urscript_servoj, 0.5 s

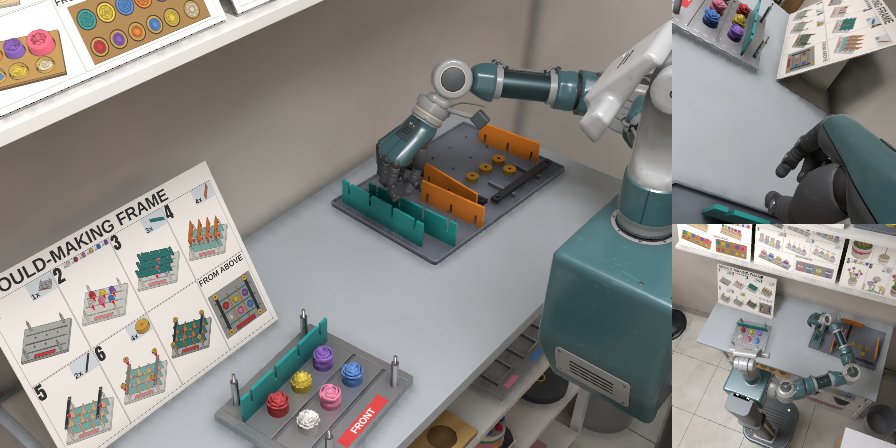R joints 82 58 -79 95 111 -65 -45, 541 -161 126, 3 2 -100, 22 97 3, 7, tips 15 31 124, 16 62 125, 6 43 74, -10 40 66, -21 39 59. Torso joints 669. Base. Camera -220 868 1034, 53 -59 -61, -75 -66 -1
servoj([1.4342, 1.0078, -1.3812, 1.6627, 1.9434, -1.1311, -0.7918])
rq_move(237)
set_thumb([0.015, 0.031, 0.124])
set_index([0.016, 0.062, 0.125])
set_middle([0.006, 0.043, 0.074])
set_ring([-0.010, 0.040, 0.066])
set_little([-0.021, 0.039, 0.059])
set_torso([0.669])
set_base([0.000, 0.000, 0.0000])

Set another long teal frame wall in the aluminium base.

servoj([1.3459, 0.9993, -1.3484, 1.4242, 2.0667, -1.2852, -1.1770])
rq_move(238)
set_index([0.015, 0.062, 0.125])
set_middle([0.006, 0.044, 0.074])
set_little([-0.022, 0.040, 0.059])
set_torso([0.668])
set_base([0.000, 0.000, 0.0002])
